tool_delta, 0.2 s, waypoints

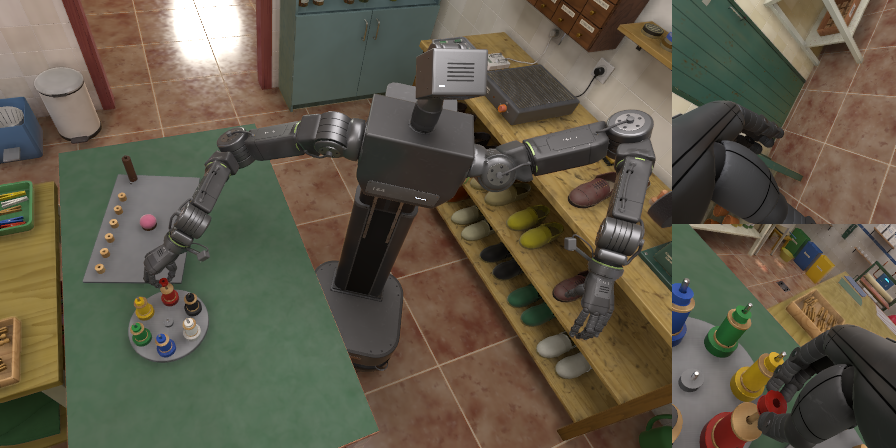R -328 1035 554, -7 99 -9, -82 -11 -56, 16, tips 13 22 104, 20 50 106, 6 51 105, -8 34 50, -18 34 45. L 640 823 420, 0 100 0, 18 0 98, 81, tips 13 10 103, 18 -89 104, 3 -90 105, -11 -90 102, -24 -88 86. Base. Camera 1156, 10 79 60, 99 -12 0

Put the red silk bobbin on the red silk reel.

R500498516500500500485t500507499i499497499m500497499r500499501l500499500 L500500500500500500500 B500500500
